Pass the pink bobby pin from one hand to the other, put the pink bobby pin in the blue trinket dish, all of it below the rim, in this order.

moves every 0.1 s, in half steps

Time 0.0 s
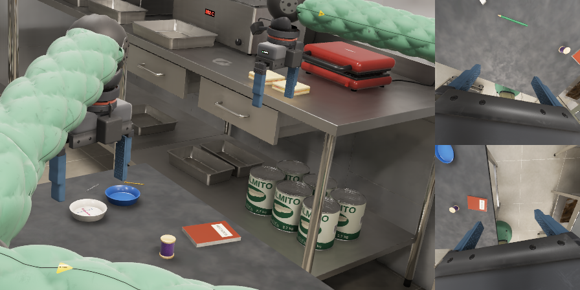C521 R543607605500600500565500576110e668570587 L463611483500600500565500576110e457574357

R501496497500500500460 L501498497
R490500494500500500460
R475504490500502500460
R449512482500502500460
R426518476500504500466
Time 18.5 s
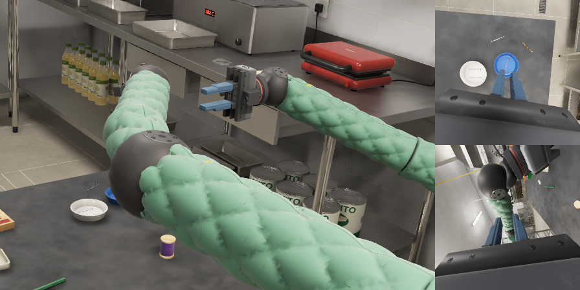C521 R504603581428500431502600498024e660637583 L466649598483593533588500547012e490588452

done
